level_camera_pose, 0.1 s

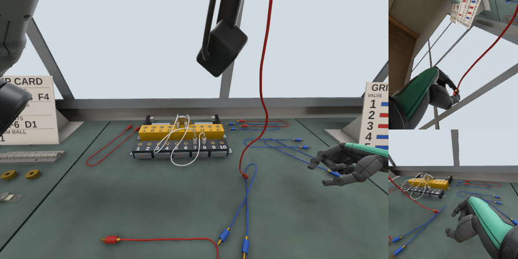R 321 287 221, -66 75 -3, -5 -1 100, 18, tips 15 24 124, 15 69 126, 6 44 74, -10 40 66, -22 39 59. L 96 -97 270, -5 -14 99, -100 0 -5, 4, tips 16 -33 124, 16 -58 126, 6 -45 64, -10 -43 57, -22 -41 52. Base. Camera 430, 1 58 82, 100 -1 0
R580572305434575497495499600018t500500500i500500500m500500500r500500500l500500500 L524476318495486599400500495004t500500500i500500500m500500500r500500500l500500500 B500500500

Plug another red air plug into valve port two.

R580572305434575497495499600017t500499500l501501499 L524467317495486599400500495000t501493498i501508497m500499499
